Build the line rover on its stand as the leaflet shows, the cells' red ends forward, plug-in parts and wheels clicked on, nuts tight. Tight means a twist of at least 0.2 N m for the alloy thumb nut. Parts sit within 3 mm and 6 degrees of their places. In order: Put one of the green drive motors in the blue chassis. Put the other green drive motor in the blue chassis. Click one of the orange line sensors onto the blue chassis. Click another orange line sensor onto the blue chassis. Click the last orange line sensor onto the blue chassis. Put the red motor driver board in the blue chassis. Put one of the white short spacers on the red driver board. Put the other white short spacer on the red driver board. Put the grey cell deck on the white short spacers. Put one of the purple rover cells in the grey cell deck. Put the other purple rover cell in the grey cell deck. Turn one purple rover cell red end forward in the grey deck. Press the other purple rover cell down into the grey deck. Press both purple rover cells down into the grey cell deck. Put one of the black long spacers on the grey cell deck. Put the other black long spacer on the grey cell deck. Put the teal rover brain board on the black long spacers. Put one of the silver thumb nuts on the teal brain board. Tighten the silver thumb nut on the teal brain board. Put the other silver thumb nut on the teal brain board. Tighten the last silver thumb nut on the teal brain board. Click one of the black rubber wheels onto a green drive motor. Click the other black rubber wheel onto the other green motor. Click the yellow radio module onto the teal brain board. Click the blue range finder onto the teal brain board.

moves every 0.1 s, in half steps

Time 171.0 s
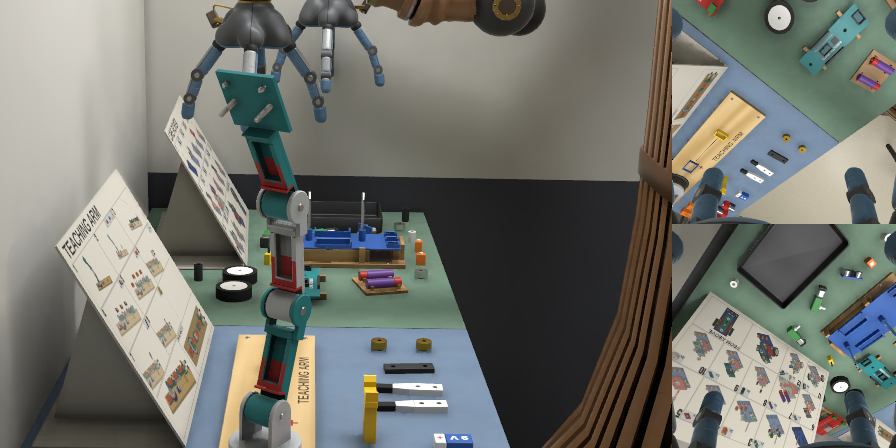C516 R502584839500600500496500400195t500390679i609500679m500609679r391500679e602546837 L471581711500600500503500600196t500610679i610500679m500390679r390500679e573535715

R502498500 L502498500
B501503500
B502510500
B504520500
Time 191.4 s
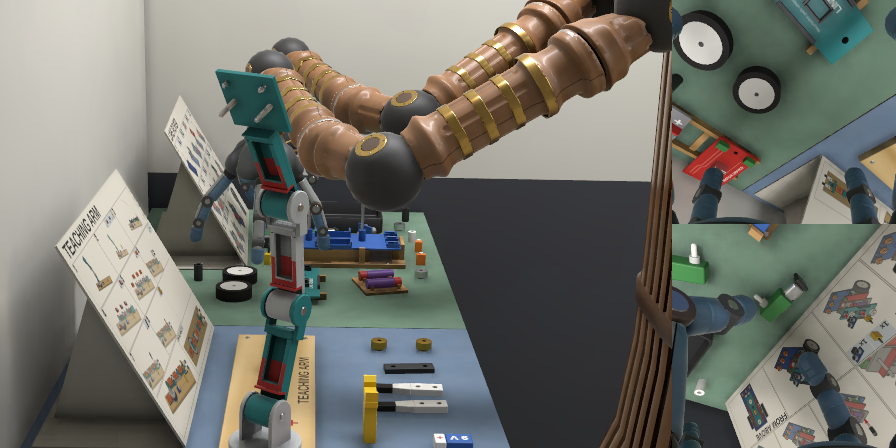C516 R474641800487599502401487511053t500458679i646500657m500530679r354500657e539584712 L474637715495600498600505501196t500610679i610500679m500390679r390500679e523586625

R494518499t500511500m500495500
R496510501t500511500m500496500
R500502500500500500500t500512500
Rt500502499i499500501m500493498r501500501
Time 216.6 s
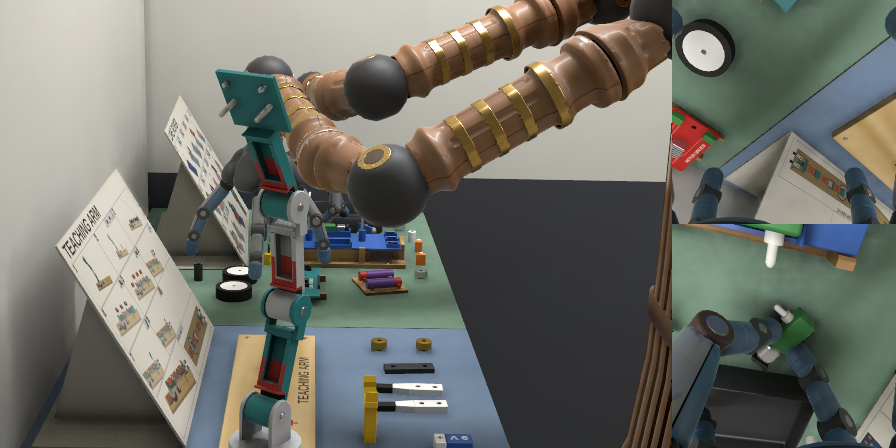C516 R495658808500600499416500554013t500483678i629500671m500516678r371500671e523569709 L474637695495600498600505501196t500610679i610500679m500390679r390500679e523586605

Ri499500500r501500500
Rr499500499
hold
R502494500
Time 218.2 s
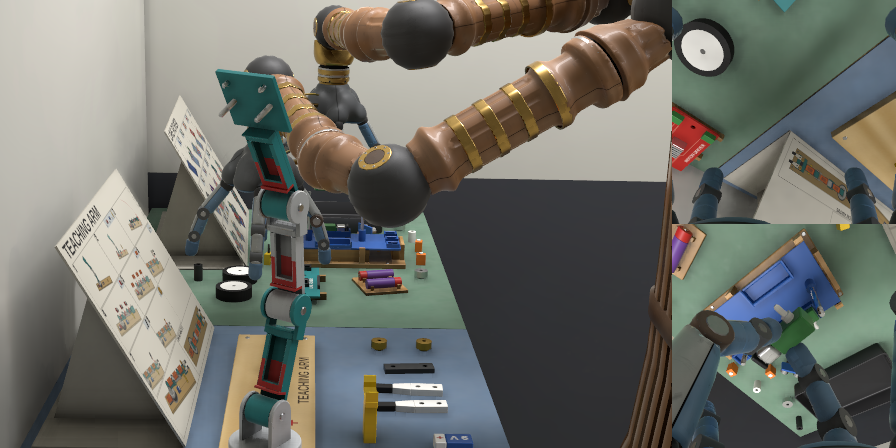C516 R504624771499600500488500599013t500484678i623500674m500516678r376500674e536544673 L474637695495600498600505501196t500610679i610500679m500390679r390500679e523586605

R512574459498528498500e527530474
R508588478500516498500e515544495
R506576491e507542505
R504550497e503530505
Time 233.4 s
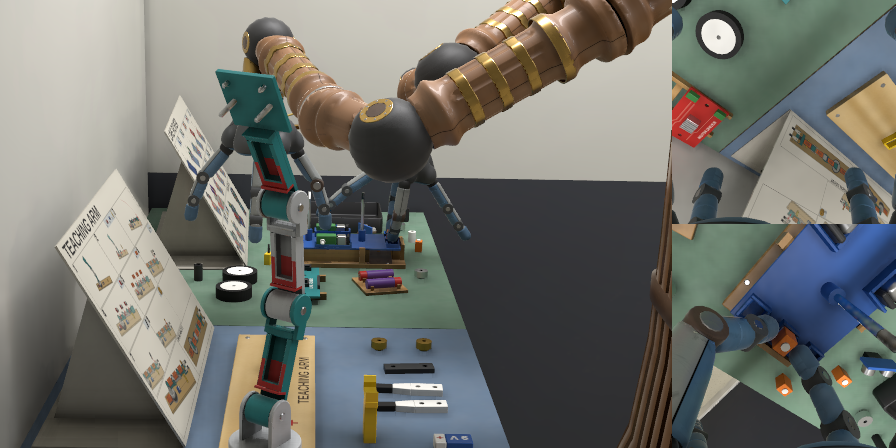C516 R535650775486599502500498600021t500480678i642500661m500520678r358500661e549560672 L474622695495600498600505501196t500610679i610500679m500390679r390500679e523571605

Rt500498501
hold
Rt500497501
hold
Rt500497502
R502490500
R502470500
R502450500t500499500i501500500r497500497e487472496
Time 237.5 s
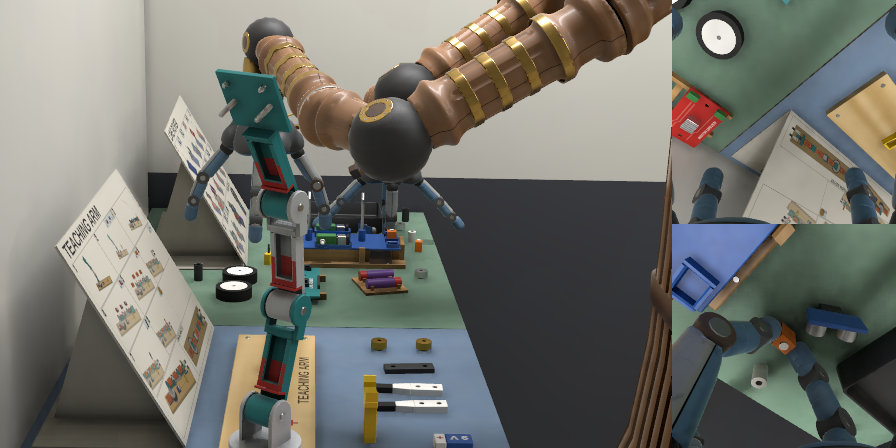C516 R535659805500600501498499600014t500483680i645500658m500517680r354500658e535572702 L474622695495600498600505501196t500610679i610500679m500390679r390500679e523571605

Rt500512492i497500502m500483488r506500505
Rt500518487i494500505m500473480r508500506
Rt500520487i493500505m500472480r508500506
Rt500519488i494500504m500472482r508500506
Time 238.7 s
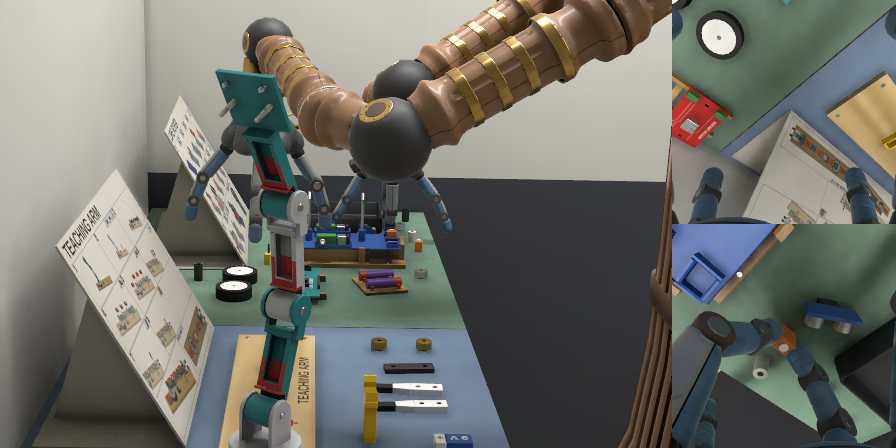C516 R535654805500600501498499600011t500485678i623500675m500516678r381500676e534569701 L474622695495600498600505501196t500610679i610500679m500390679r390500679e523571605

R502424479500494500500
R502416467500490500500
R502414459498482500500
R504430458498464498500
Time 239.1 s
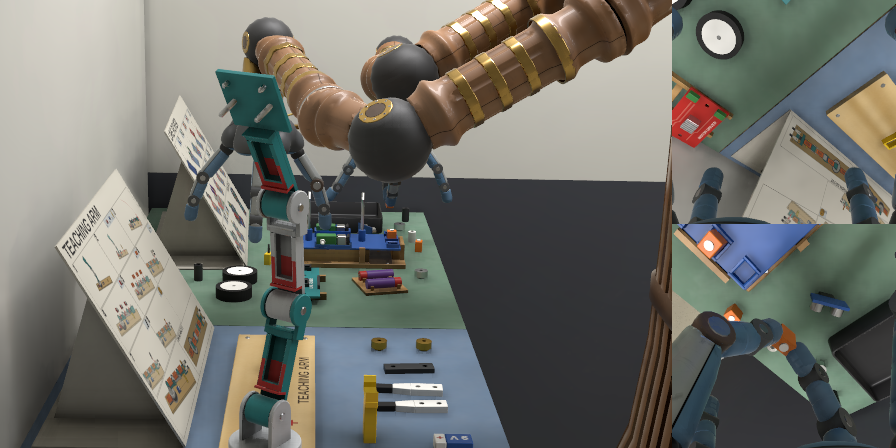C516 R535636798499600501490499599011t500485678i623500675m500516678r383500677e534563694 L474622695495600498600505501196t500610679i610500679m500390679r390500679e523571605

R503448463500444498500e524504467
R502468469500436498500e527518474
R501484475500434500500e531528482
R502494481500432500500e529530490
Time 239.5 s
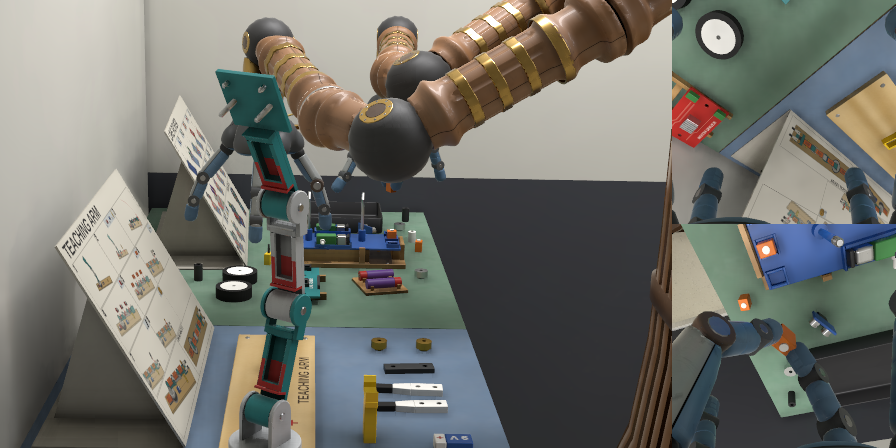C516 R535628791500600501446499584011t500485678i623500675m500516678r383500677e540566687 L474622695495600498600505501196t500610679i610500679m500390679r390500679e523571605

R501496484498432500500e510502488
R503502483498432500500e508500488
R503506483500432500500e520516488
R503514483500434498500e515506485
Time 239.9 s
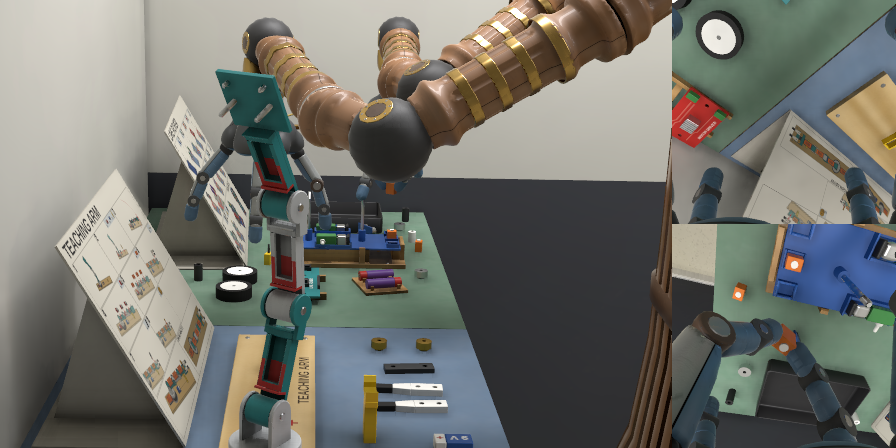C516 R535629787499600501411499545011t500485678i623500675m500516678r383500677e544569684 L474622695495600498600505501196t500610679i610500679m500390679r390500679e523571605

R501526484500436500500e518510486
R501546485500444500500e533532489
R504562491500456500500e540546496
R503558495500476500500e530534498
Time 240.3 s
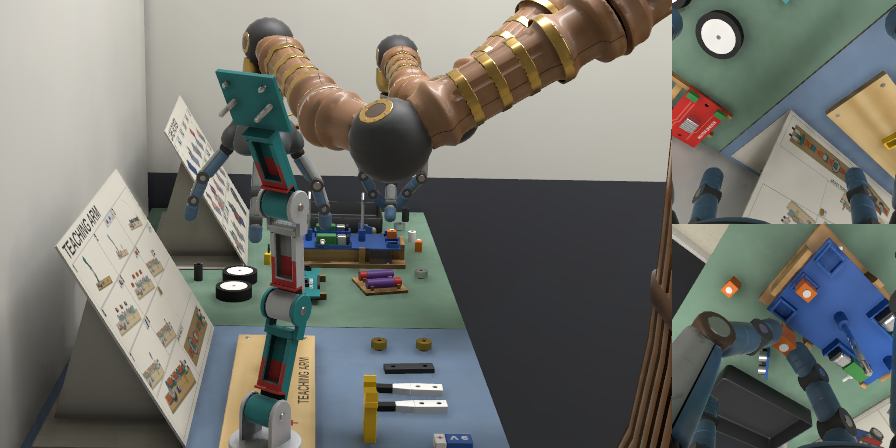C516 R534638784500600500400500504011t500485678i623500675m500516678r383500677e551575682 L474622695495600498600505501196t500610679i610500679m500390679r390500679e523571605

R502544498500492500500e516518499
R502522500
R502506502
hold
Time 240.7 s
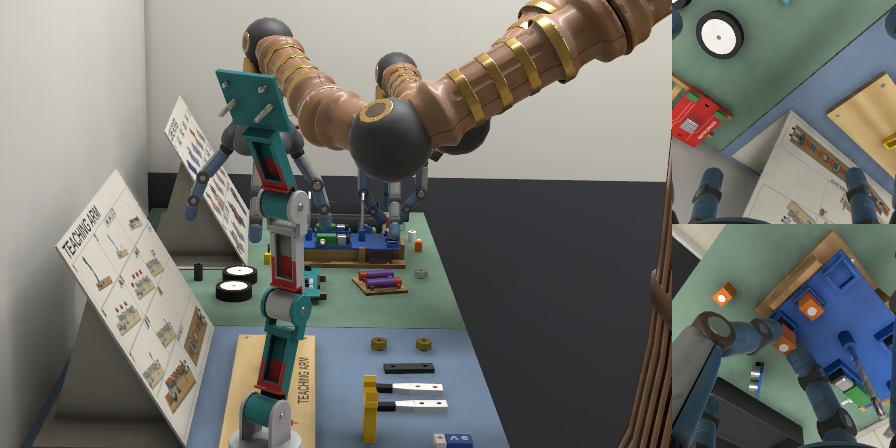C516 R534645784500600500400500500011t500485678i623500675m500516678r383500677e553578682 L474622695495600498600505501196t500610679i610500679m500390679r390500679e523571605

hold
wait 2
R502506500500498502500
R504510501
R504510501
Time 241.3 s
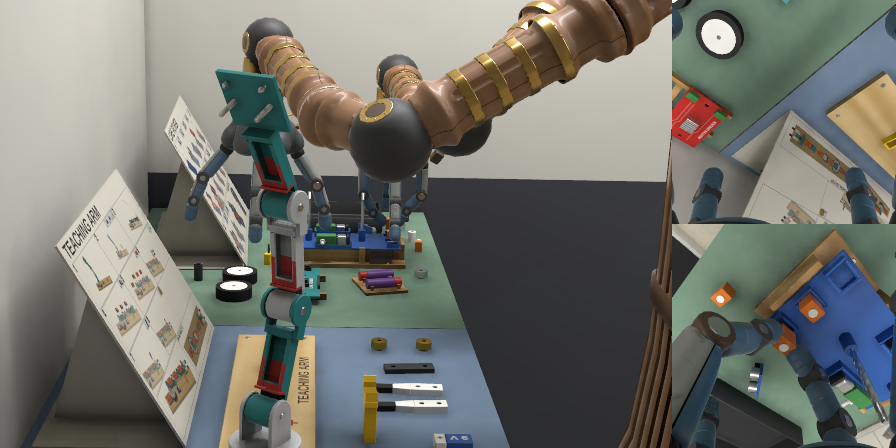C516 R535646784499600501400499499011t500485678i623500675m500516678r383500677e553578682 L474622695495600498600505501196t500610679i610500679m500390679r390500679e523571605

R502508500
R502506500
R502506500
R502506500
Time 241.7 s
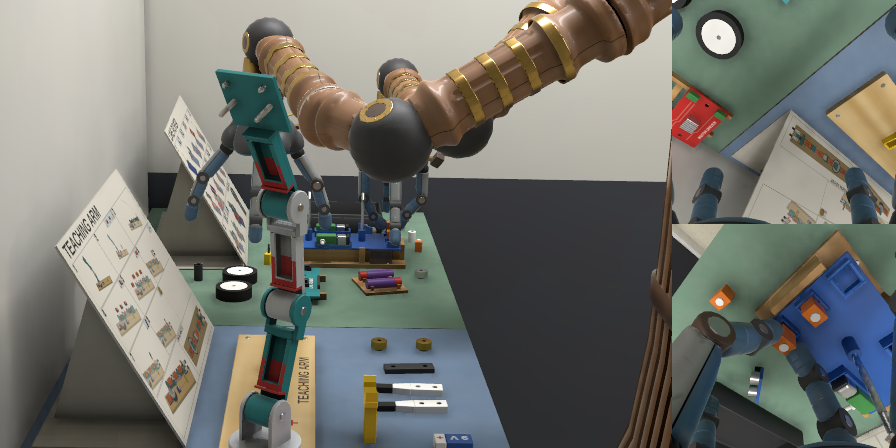C516 R535648784499600501400499499011t500485678i623500675m500516678r383500677e554579682 L474622695495600498600505501196t500610679i610500679m500390679r390500679e523571605

R502504500
R502502500
hold
hold
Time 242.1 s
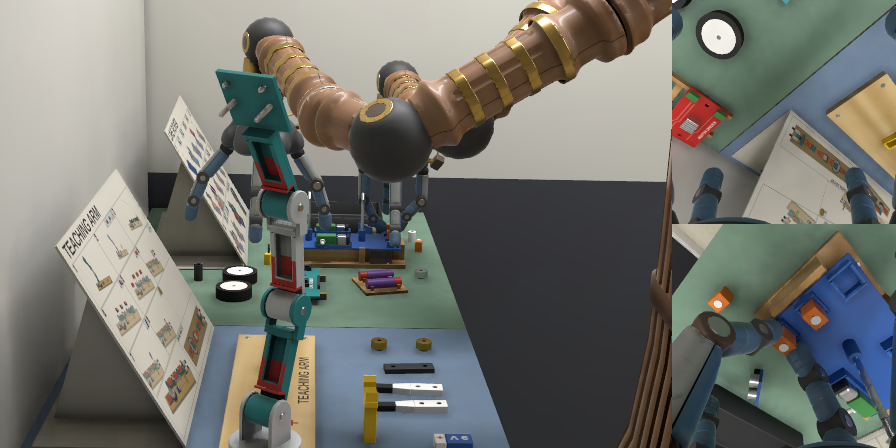C516 R535649784499600501400499499011t500485678i623500675m500516678r383500677e554579682 L474622695495600498600505501196t500610679i610500679m500390679r390500679e523571605

R502502500
R502508498
R502508500
R502508500
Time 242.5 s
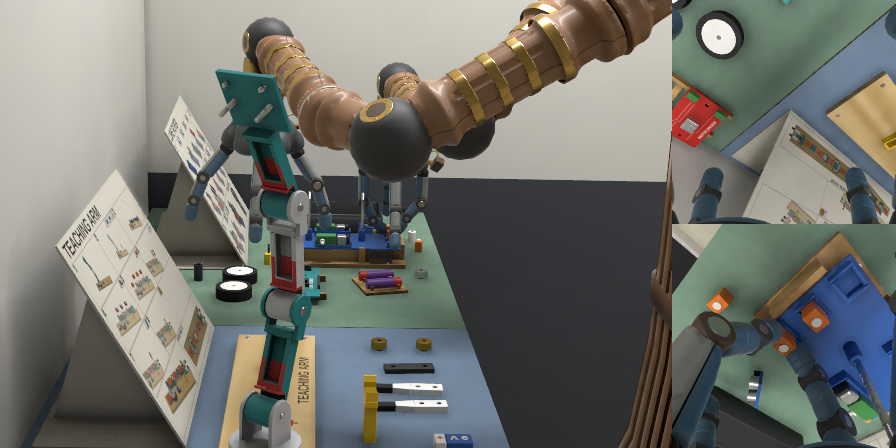C516 R535650784499600501400499499011t500485678i623500675m500516678r383500677e555580682 L474622695495600498600505501196t500610679i610500679m500390679r390500679e523571605

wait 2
R502502500
R502498500t500514492i505500497m500479488r501500500
Rt500505497i502500499m500492496
Rt500499500i501500500m500501500r499500500
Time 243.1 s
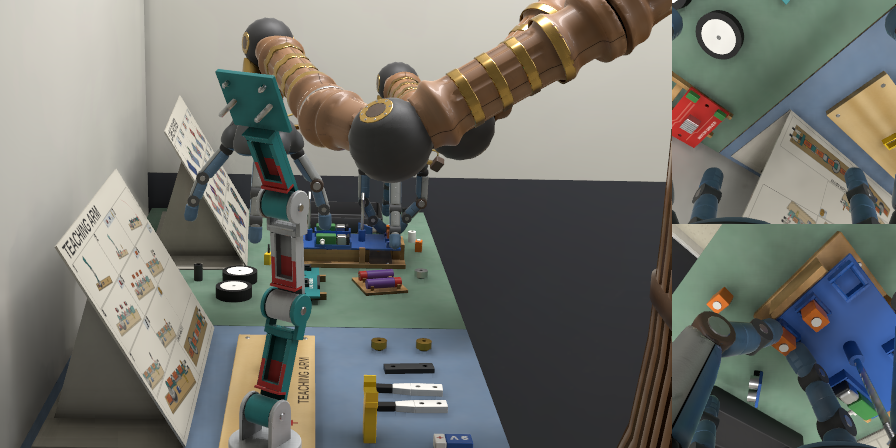C516 R535649784499600501400499499012t500484678i624500674m500516679r384500677e555580682 L474622695495600498600505501196t500610679i610500679m500390679r390500679e523571605

Rt500499500i499500500r499500500
Rt500499499m500501499
Rt500498499m500502499
Rt500494500i508500495m500506500r491500495
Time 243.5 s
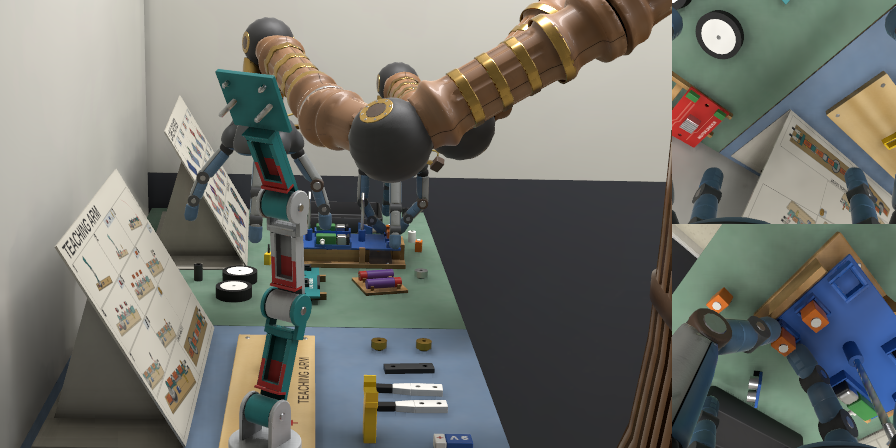C516 R535650784499600501400499499017t500482678i622500675m500518678r383500677e555580682 L474622695495600498600505501196t500610679i610500679m500390679r390500679e523571605

R502498502t500489500i514500491m500512500r483500490
Rt500491501i516500489m500509501r480500488
Ri513500490r484500489
Ri510500492r487500490
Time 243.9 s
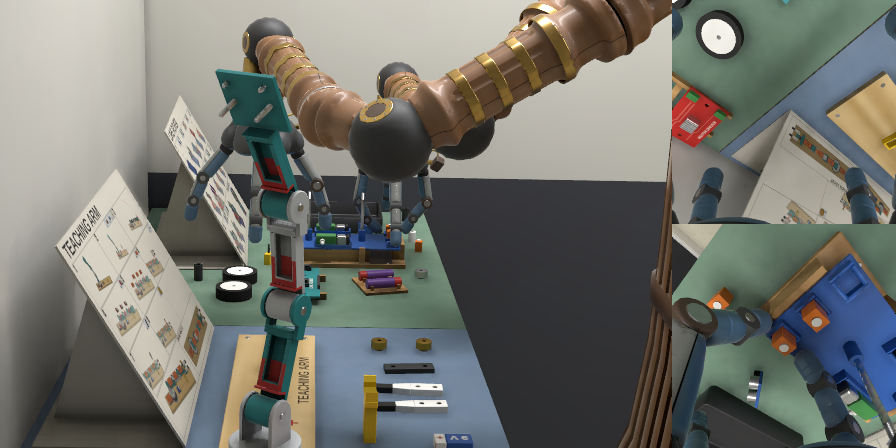C516 R535649784499600501400499499037t500472679i638500664m500528679r363500665e555580682 L474622695495600498600505501196t500610679i610500679m500390679r390500679e523571605

Ri507500494
Rr494500495
Ri502500498
hold
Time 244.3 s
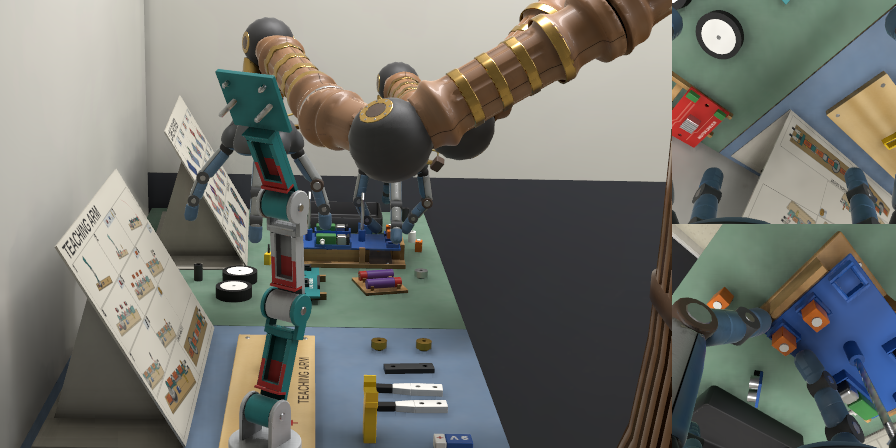C516 R535649784499600501400499499037t500471679i645500658m500528679r355500658e555580682 L474622695495600498600505501196t500610679i610500679m500390679r390500679e523571605

R502496500
R502484500
R502472500500502500500
R502470500500518500500
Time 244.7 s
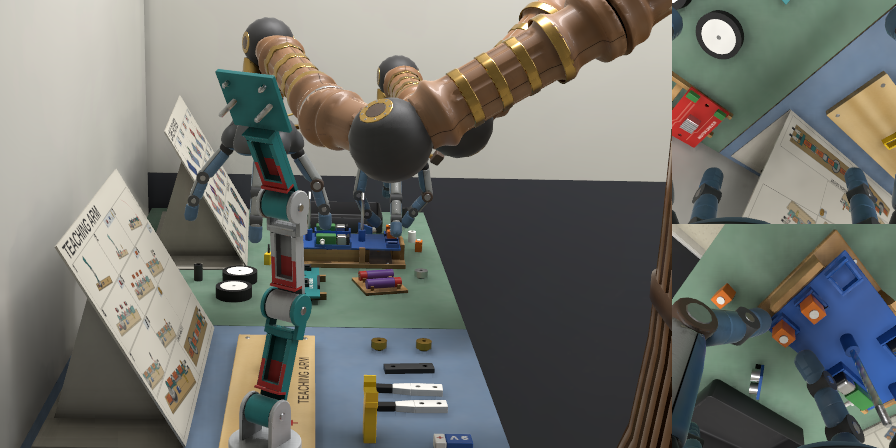C516 R535645784499600501400499502037t500471679i646500658m500528679r354500658e554579681 L474622695495600498600505501196t500610679i610500679m500390679r390500679e523571605

R502474500500536500500t500503500m500497500e471462496
R502478502500552500500t500502499m500497499e462450495
R502480502500562500500t500508496i496500503m500488494r504500503e459444498
R500482500500566500500t500501500i501500500m500499500r499500500
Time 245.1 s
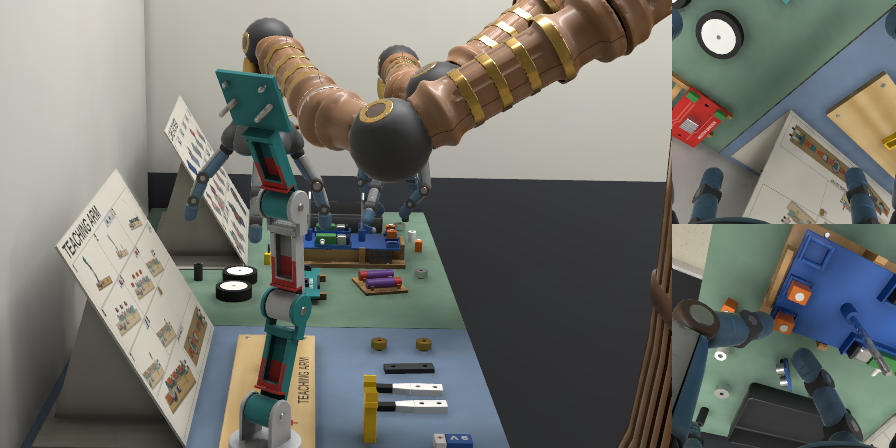C516 R535641784499600501410499543025t500477677i644500659m500521676r356500659e546569680 L474622695495600498600505501196t500610679i610500679m500390679r390500679e523571605

R502484500500568500500t500506498i498500502m500492497r502500502
R504486501498568500500t500510495i494500505m500485492r505500505
R505486503498568500500t500499502i501500499m500502502r499500499
R509488504500568498500t500498502i502500498m500502502r499500499
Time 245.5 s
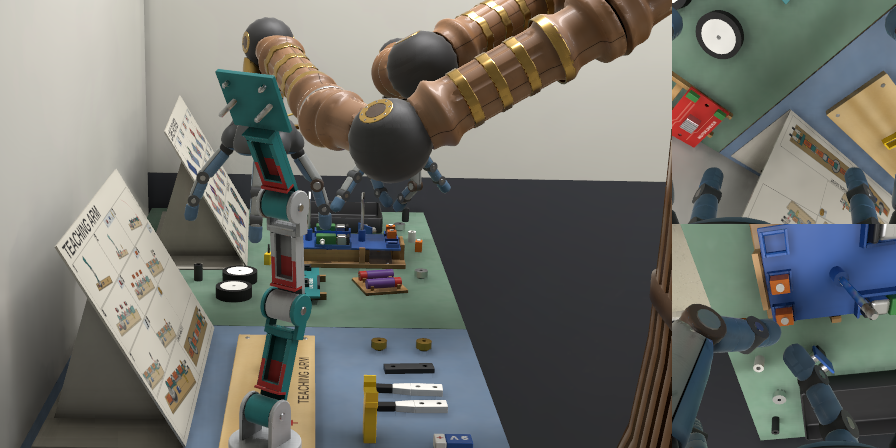C516 R535638785499600500444500583016t500480676i642500661m500516675r358500661e539557681 L474622695495600498600505501196t500610679i610500679m500390679r390500679e523571605

R513492505500566498500t500502499i498500502m500497499r501500501e471450508
R522496510500566500500t500498502i503500498m500505503r495500496e471456516
R534502516500566500500t500496502r495500496e470466522
R548512525500558500500t500495503
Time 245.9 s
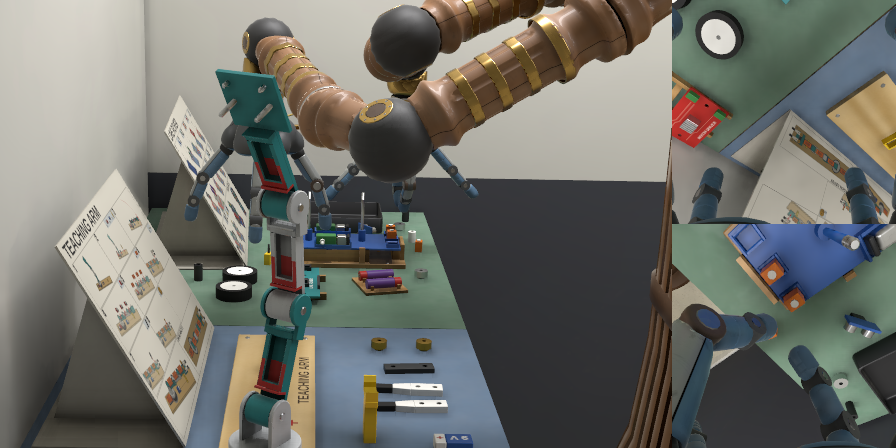C516 R541638787500600500492500600024t500477678i645500658m500521678r355500659e532548685 L474622695495600498600505501196t500610679i610500679m500390679r390500679e523571605

R557520529500548500500
R550524525500532500500
R532522516500518500500
R516512507502508498500
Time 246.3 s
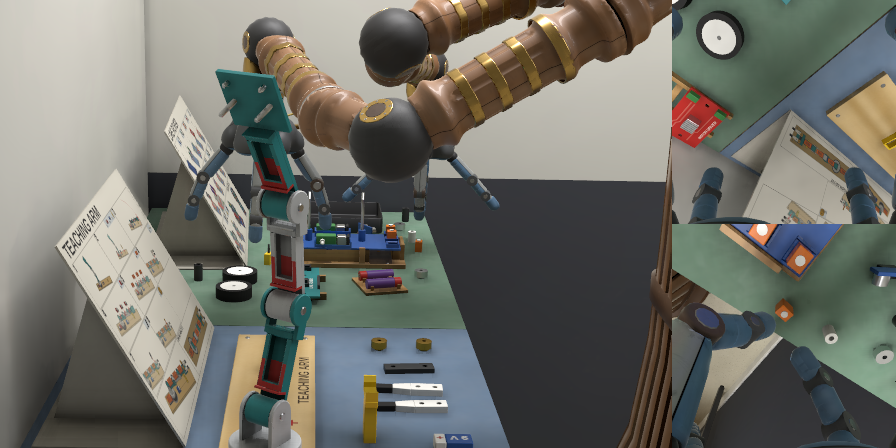C516 R550643792500600500514500599027t500476679i646500658m500523679r354500658e528549693 L474622695495600498600505501196t500610679i610500679m500390679r390500679e523571605

hold
R502498500500500500500
hold
hold
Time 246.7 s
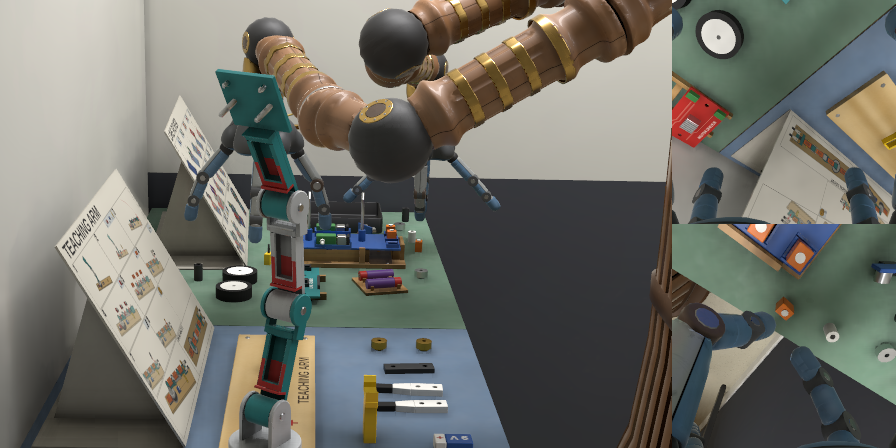C516 R550643792500600500514500599027t500476679i646500658m500523679r354500658e528550693 L474622695495600498600505501196t500610679i610500679m500390679r390500679e523571605

R502516500
R500534500
R500544502
R502546502
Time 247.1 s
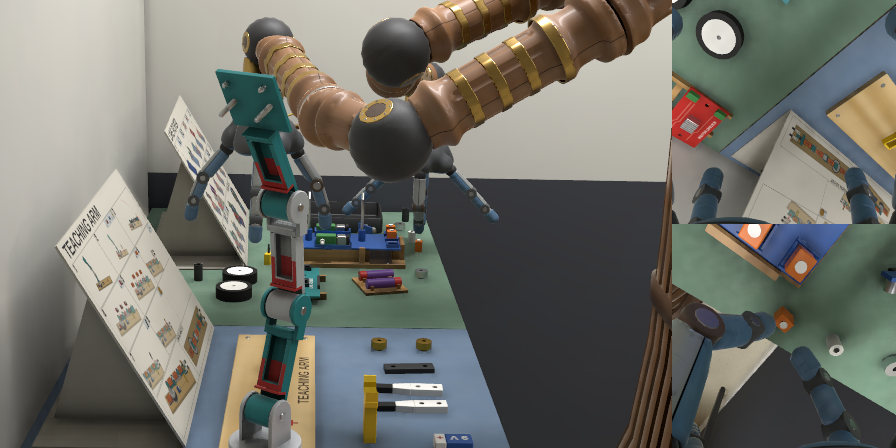C516 R550651792500600500514500599027t500476679i646500658m500523679r354500658e529553694 L474622695495600498600505501196t500610679i610500679m500390679r390500679e523571605

R502540500
R502532500
R502524500
R502520500
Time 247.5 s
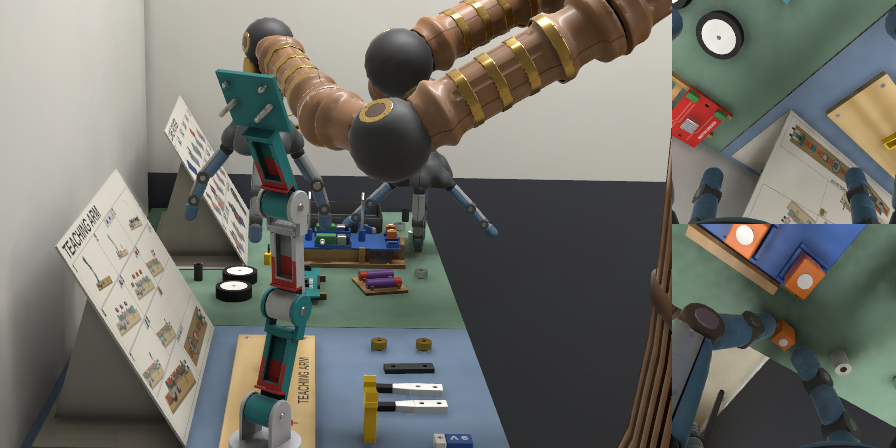C516 R550658792500600500514500599027t500476679i646500658m500523679r354500658e531557694 L474622695495600498600505501196t500610679i610500679m500390679r390500679e523571605

R502510500
hold
hold
Rt500505500m500495500
hold
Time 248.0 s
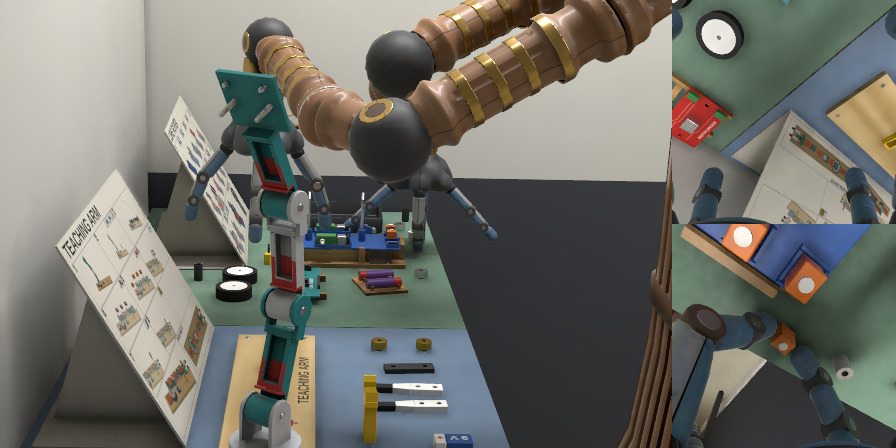C516 R550659792500600500514500599023t500479679i646500658m500521679r354500658e531558694 L474622695495600498600505501196t500610679i610500679m500390679r390500679e523571605

Rt500505500m500494500
Rt500505500m500494500
Rt500505500m500494500
Rt500501499m500497499
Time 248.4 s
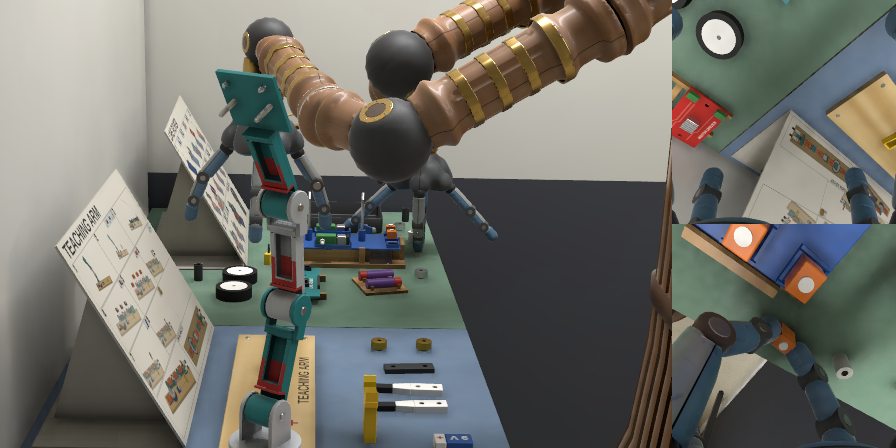C516 R550659792500600500514500599014t500483680i646500658m500517680r354500658e531558694 L474622695495600498600505501196t500610679i610500679m500390679r390500679e523571605

Rt500508495i498500502m500487492r503500502
Rt500515490i494500505m500477484r506500505
Rt500521487i492500507m500472480r508500506
Ri492500506r508500506
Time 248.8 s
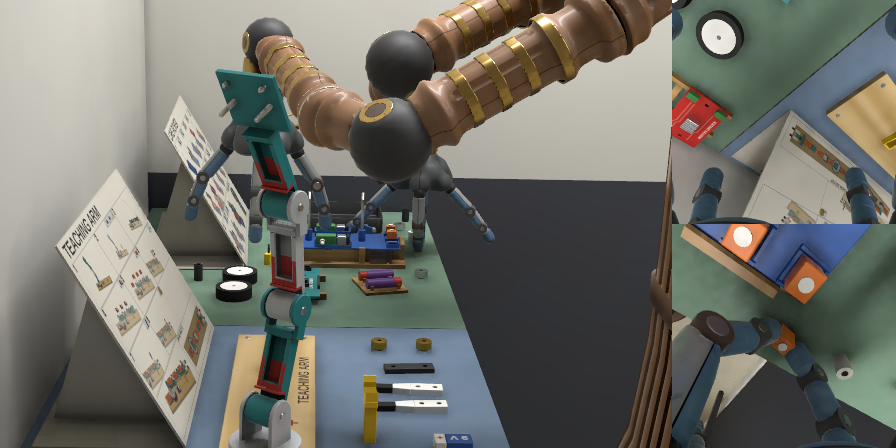C516 R550659792500600500514500599011t500483678i640500663m500515678r361500663e531558694 L474622695495600498600505501196t500610679i610500679m500390679r390500679e523571605

Ri492500506m501473482r508500506
Ri492500506r508500505
Ri492500505r508500505
R502500500i492500505m500473482r508500505
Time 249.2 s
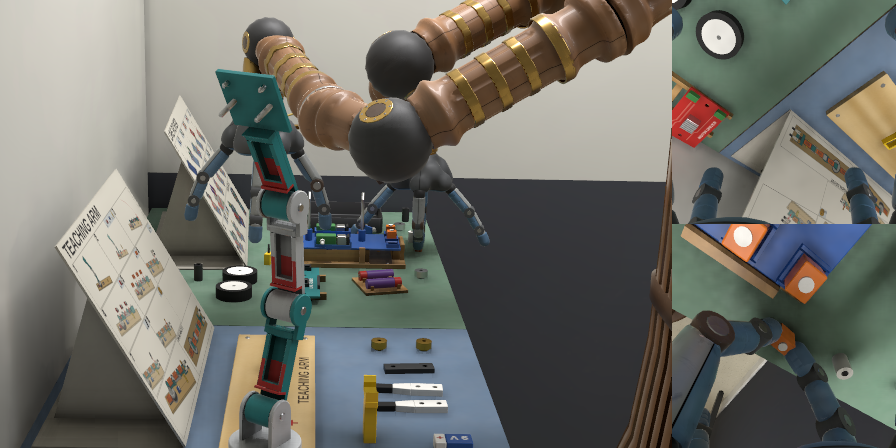C516 R550659792500600500514500599011t500484678i630500670m500515678r371500669e531558694 L474622695495600498600505501196t500610679i610500679m500390679r390500679e523571605

Ri494500504r508500505
R502488500i493500504r508500505
R502466500r509500504e491478498
R502442498500504500500i497500501r508500504e485460495
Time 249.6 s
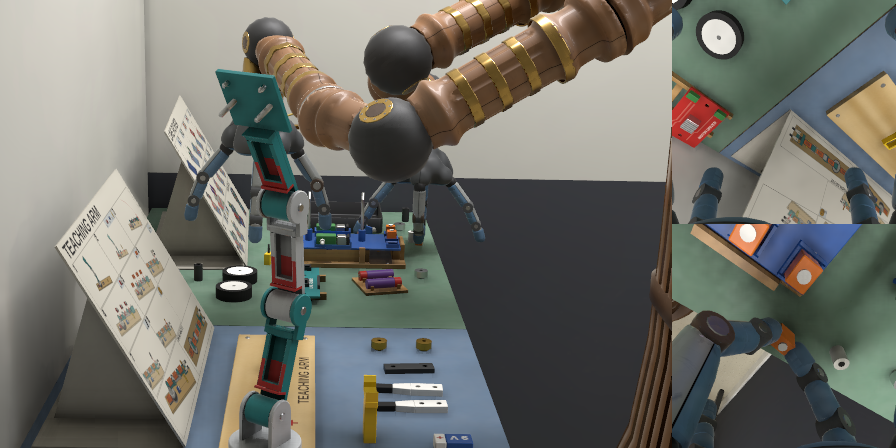C516 R550654792500600500515500599011t500484678i622500675m500515678r381500675e530556694 L474622695495600498600505501196t500610679i610500679m500390679r390500679e523571605

R498422492500514500500i497500501
R492422481500528500500i497500501
R483440469500548500500i496500502
R480462461500560500500i495500502
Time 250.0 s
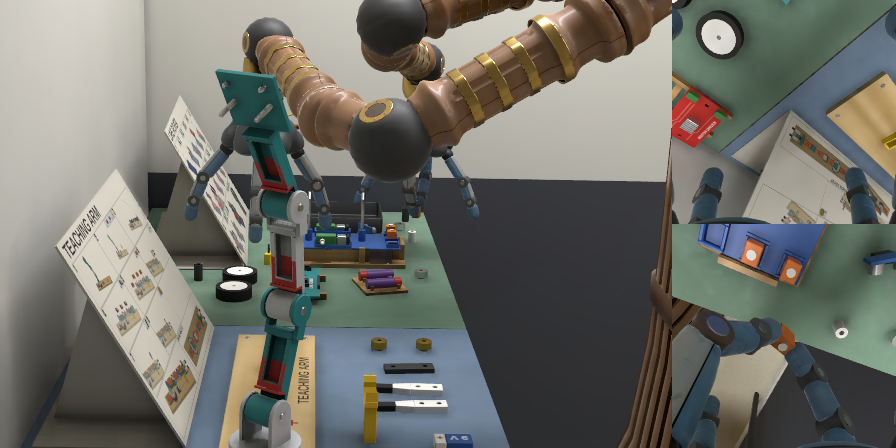C516 R547639787500600501542500591011t500484678i618500676m500515678r384500677e527541690 L474622695495600498600505501196t500610679i610500679m500390679r390500679e523571605

R479480457500564500500
R479496457500566498500
R477504458500568500500e501432485
R477508458500568500500
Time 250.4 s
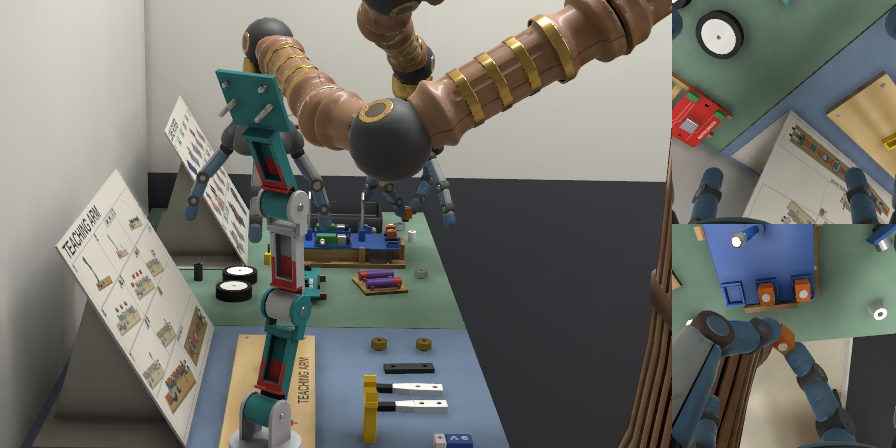C516 R541639778500600501581500558011t500484678i615500677m500515678r384500677e527525685 L474622695495600498600505501196t500610679i610500679m500390679r390500679e523571605

R479510457500566500500
R479512457500564500500
R480514459500564500500
R483516467500552500500
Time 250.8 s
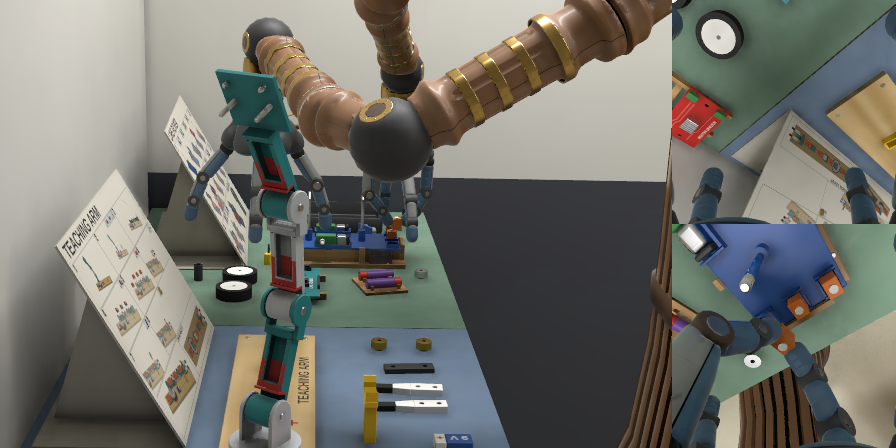C516 R536642769500600501599499513011t500484678i615500677m500515678r384500677e528513683 L474622695495600498600505501196t500610679i610500679m500390679r390500679e523571605

R490518480500534500500
R496516489498520500500
hold
hold
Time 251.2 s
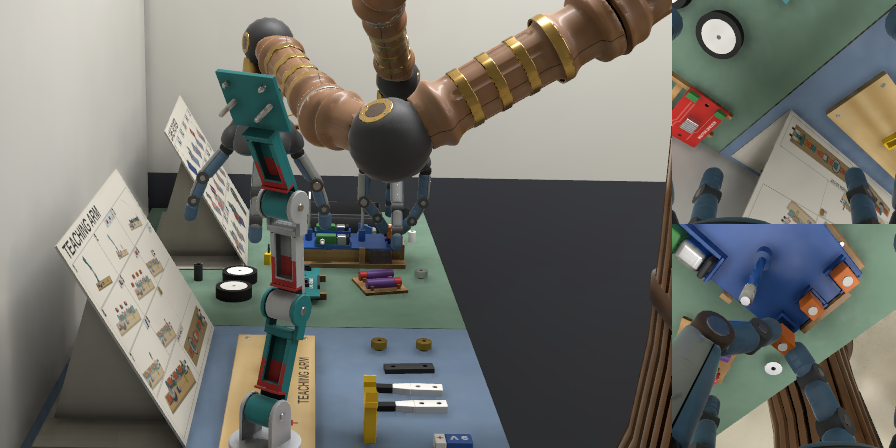C516 R535645766501600500600499500011t500484678i615500677m500515678r384500677e527512684 L474622695495600498600505501196t500610679i610500679m500390679r390500679e523571605

hold
hold
R502506502500498502500
R504510501501498504500
R504510501
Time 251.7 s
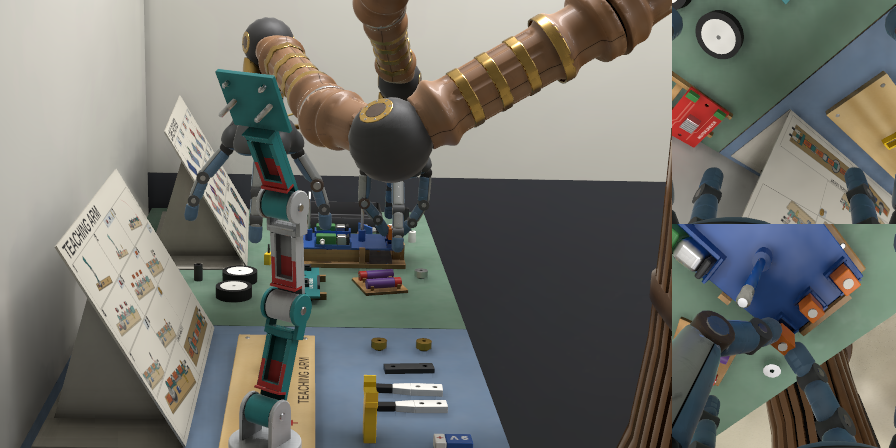C516 R535646767499600500600501501011t500484678i615500677m500515678r384500677e527513684 L474622695495600498600505501196t500610679i610500679m500390679r390500679e523571605

R502508500
R502508500m501474483
R502506502
R502506502
